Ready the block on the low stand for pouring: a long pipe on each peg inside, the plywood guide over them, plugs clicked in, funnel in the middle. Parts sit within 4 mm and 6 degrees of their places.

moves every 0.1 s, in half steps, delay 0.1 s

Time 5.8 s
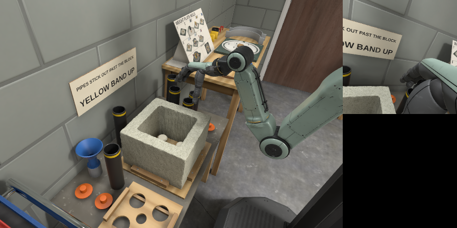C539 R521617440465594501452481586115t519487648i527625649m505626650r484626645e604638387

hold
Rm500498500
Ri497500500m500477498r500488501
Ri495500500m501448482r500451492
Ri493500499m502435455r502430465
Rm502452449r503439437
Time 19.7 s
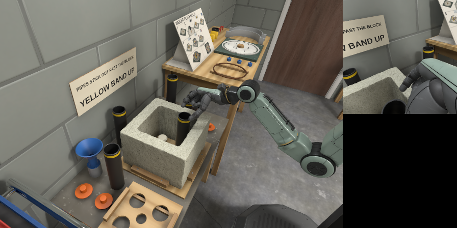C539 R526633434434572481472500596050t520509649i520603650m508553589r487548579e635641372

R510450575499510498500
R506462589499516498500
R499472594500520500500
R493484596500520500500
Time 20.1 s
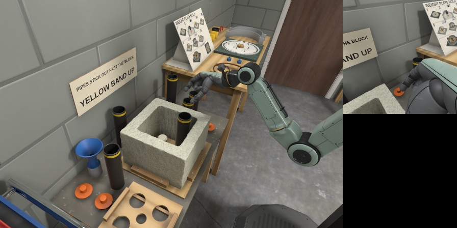C539 R526626454432573488484501599050t520509649i520603650m508553589r487548579e626637382

R490494597502522499500
R488506598502522499500
R483514597502522499500
R481518596502522499500
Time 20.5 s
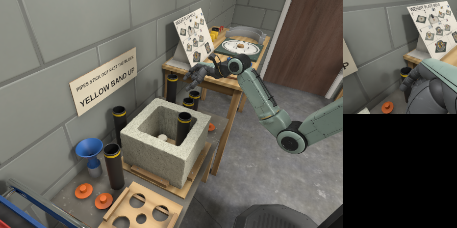C539 R524627474432573498497501600050t520509649i520603650m508553589r487548579e619632392

R478520595502520499500
R478522595500520500500
R478522595500520500500
R480522594502520499500
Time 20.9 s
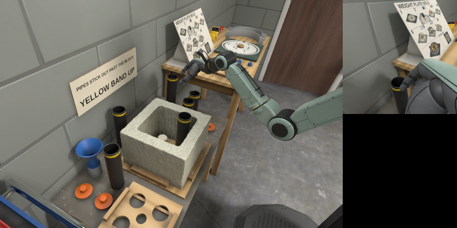C539 R519631495432573507511501599050t520509649i520603650m508553589r487548579e611625402

R480520594503518501500
R479520590503512501500
R481518583502508499500
R487516566502506499500
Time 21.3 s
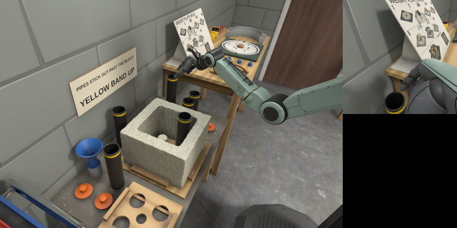C539 R515636518433573514521501598050t520509649i520603650m508553589r487548579e605614414

R490510544
R494506519
hold
hold
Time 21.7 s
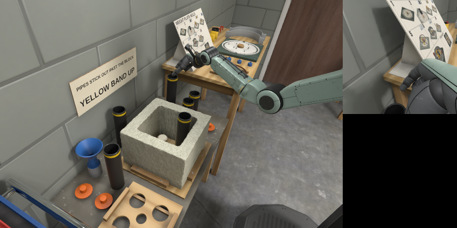C539 R514637522434573515522500598050t520509649i520603650m508553589r487548579e603610418

hold
R496518501
R490536501
R488542502
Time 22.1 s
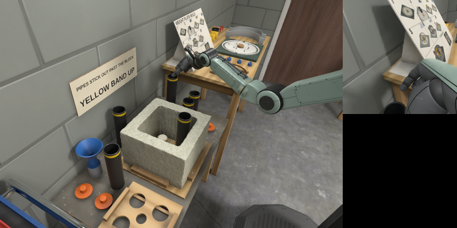C539 R513641522434573515522500598050t520509649i520603650m508553589r487548579e602610418

R488540502
R490534501
R494526500
R496514499
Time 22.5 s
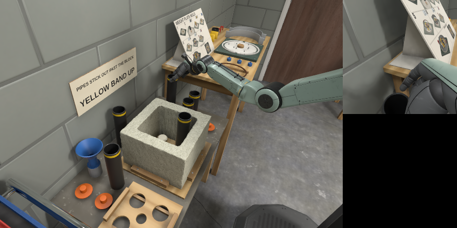C539 R511649522434573515522500598050t520509649i520603650m508553589r487548579e601608418

hold
hold
Rt500502500i500499500
Rt500505500i500495500
Rt500509500i500492500
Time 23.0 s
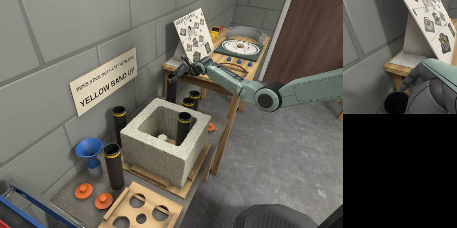C539 R510649522434573515522500598046t519512649i520600650m508553589r487548579e601608418

Rt500511500i500489500
Rt500511500i500489500
Rt500510500i500494500
Rt501505499i501494499
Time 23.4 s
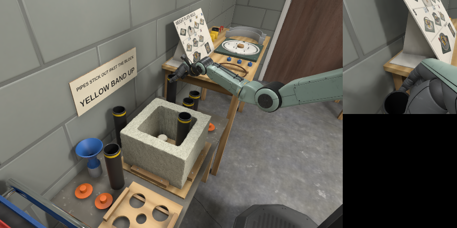C539 R510649522434573515522500598035t519519649i519594650m508553589r487548579e601608418

Rt502519496i503479496m500500497r500500497
Rt503532492i505465491m500500496r500500496
Rt503537491i505463490
R500494500t503538490i505461489m500500496r500500497
R500478500m500500496r500500497
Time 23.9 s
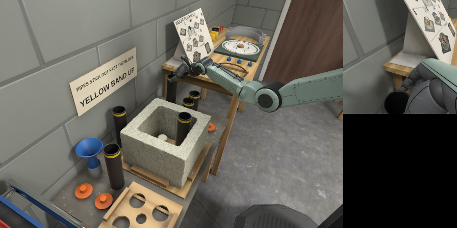C539 R510649522434573515522500598033t519520649i520591650m508553585r487549575e601608418

R500454500t503539489m500500496r500500497
R499428492500498500500m500500496r500501497
R498408482500496500500m500500496r500501497
R496402465500492500500
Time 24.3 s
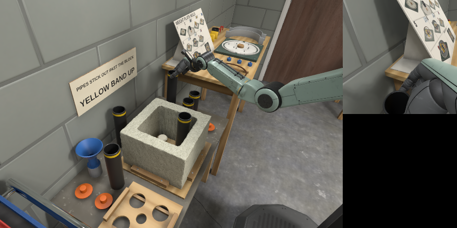C539 R510637521433573514521500598033t519520649i519592650m508553580r487549572e601609418

R493406451500488500500m500500497r500501497
R491416438500486500500
R489424427500486500500m500501498r500501498
R491432420500484500500
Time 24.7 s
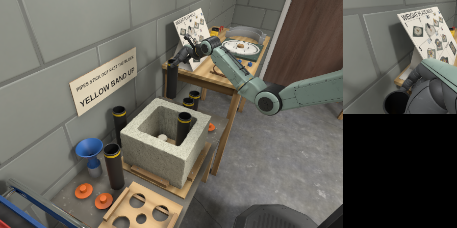C539 R509618510433573509513499599033t519520649i519592650m508553577r487550569e601611414

R489434415498484501500m500501499r500501499
R489436415497484499500
R486438414500484500500
R487438415500486500500
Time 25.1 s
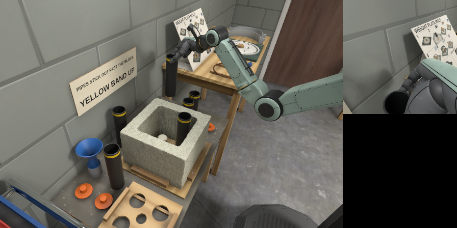C539 R506602489432573501501499600033t519521649i519592650m508554576r487551568e599614409

R489436415497486499500
R488436413498486501500
R488442411500486500500
R486460405499486498500
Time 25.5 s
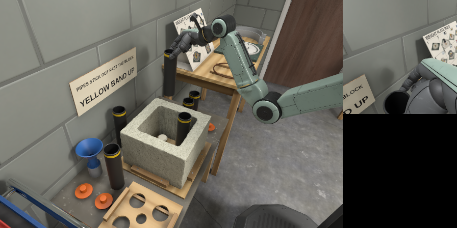C539 R504590472432573495493499600033t519520649i519592650m508554576r487551568e594613405

R484478400498486501500
R485504397498490501500
R486526405500492500500
R489548427
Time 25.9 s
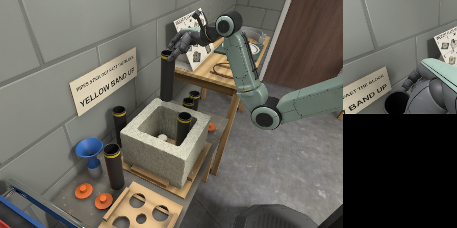C539 R501589448433573490484499599033t519521649i519592650m508554576r487551568e593617395

R493560456
R497558480497498499500
R500544494
R500522500
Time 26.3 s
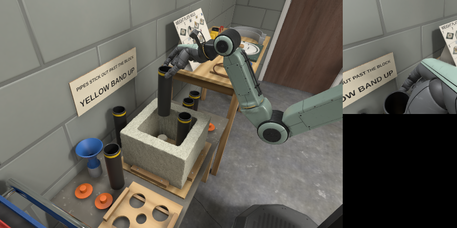C539 R500600441433573489483500599033t519521649i519592650m508554576r487551568e599623389

hold
hold
hold
hold
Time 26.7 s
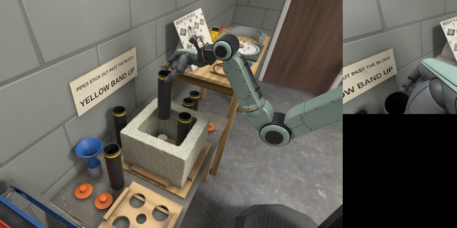C539 R500602441433573488483500599033t519521649i519592650m508554576r487551568e599624389

hold
hold
hold
R501518497501500502500
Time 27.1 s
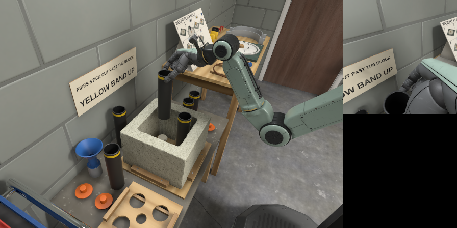C539 R500602441433573488483500599033t519521649i519592650m508554576r487551568e599624389

R499542498
R499564498
R500574500
R502582499
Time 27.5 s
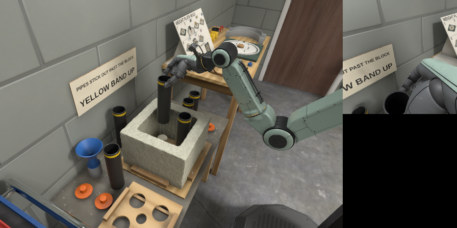C539 R499614441433573488483500599033t519521649i519592650m508554576r487551568e605629385

R502582499
R502574499
R500564500
R500550500
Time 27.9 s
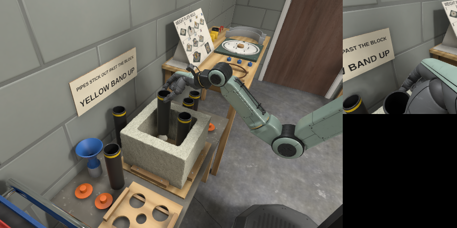C539 R499631441433573488483500599033t519521649i519592650m508554576r487551568e613633381

R502538499
R502532499
R502532499
R500532500
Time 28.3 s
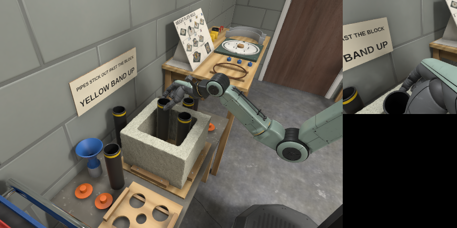C539 R499639441432573488483500599033t519521649i519592650m508554576r487551568e616634380

R500532500
R500528500
R502524499
R502514499
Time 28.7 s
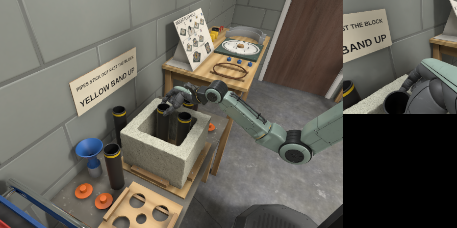C539 R499645441433573488483500599033t519521649i519592650m508554576r487551568e617635379

hold
hold
R500504500t503529494i504470493
Rt501510499i501490499
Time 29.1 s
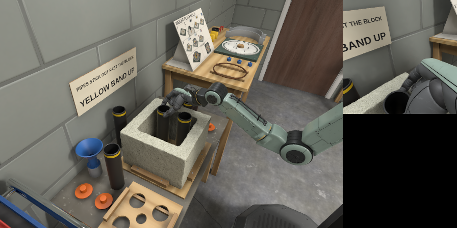C539 R499646441432573488483500599033t519520649i519592650m508554576r487551568e618635378

R500502500500500500500t499500500i500501500
Rt499500500
Rt499500500i500501500
Rt499500500
Rt500498500i500502500
Rt500493499i500506500m500499504r500499503
